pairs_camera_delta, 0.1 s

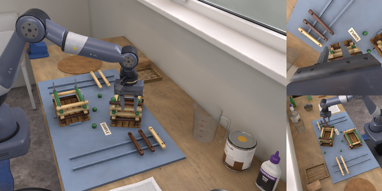R -57 49 1126, -2 84 54, -100 -6 5, 40. Base. Camera 794, 2 -85 -53

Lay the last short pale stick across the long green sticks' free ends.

position x=+40 y=+15 z=-6 rotation rx=-0.3 ry=-7.6 rz=-4.8 | base forward=+0 left=+0 turn_left=+0.0
